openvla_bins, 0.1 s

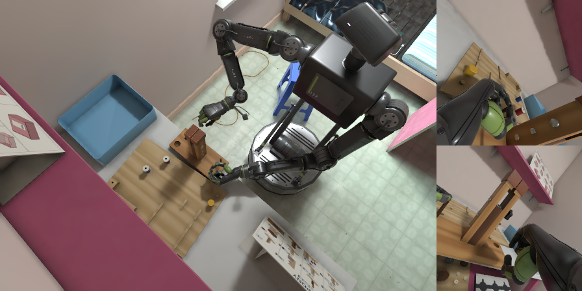R -72 -91 1296, -57 57 59, -66 12 -74, 7, tips 17 31 107, 18 63 108, 7 44 75, -10 41 66, -21 39 60. L -38 100 1216, -87 -47 14, 49 -84 23, 0, tips 18 -36 106, 20 -53 108, 6 -44 64, -10 -42 57, -22 -41 52. Base. Camera 1261, 1 -36 -93

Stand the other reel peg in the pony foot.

128 128 128 128 128 128 19 128 128 128 128 128 128 128 128 128 128 128 128 128 128 128 128 128 128 128 128 128 0 128 128 128 128 128 128 128 128 128 128 128 128 128 128 128 128 128 128
